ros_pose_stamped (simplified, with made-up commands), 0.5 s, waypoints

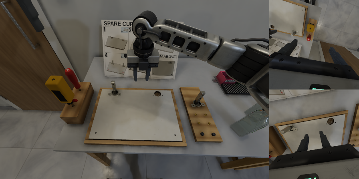R 467 -28 982, 0 0 -100, 3 -100 0, 37. L 403 288 1215, 0 0 -100, 0 100 0, 110. Base. Head 0 50. Camera 117 0 1320, 64 0 -77, 0 -100 0
right_pose: {position: {x: 0.4672, y: -0.0280, z: 0.9821}, orientation: {x: -1.000, y: -0.014, z: 0.000, w: 0.002}}
right_gripper: {position: 0.0373}
left_pose: {position: {x: 0.4028, y: 0.2879, z: 1.2148}, orientation: {x: -0.001, y: 1.000, z: -0.001, w: 0.000}}
left_gripper: {position: 0.1100}
base: {forward: 0.0000, left: 0.0000, turn_left: 0.000}
head: {pan: 0.001, tilt: 0.871}

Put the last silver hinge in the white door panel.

right_pose: {position: {x: 0.4420, y: -0.1860, z: 0.9883}, orientation: {x: -0.999, y: -0.044, z: 0.002, w: 0.000}}
right_gripper: {position: 0.0372}
left_pose: {position: {x: 0.4028, y: 0.2879, z: 1.2149}, orientation: {x: -0.001, y: 1.000, z: 0.000, w: 0.000}}
base: {forward: 0.0000, left: 0.0000, turn_left: 0.001}
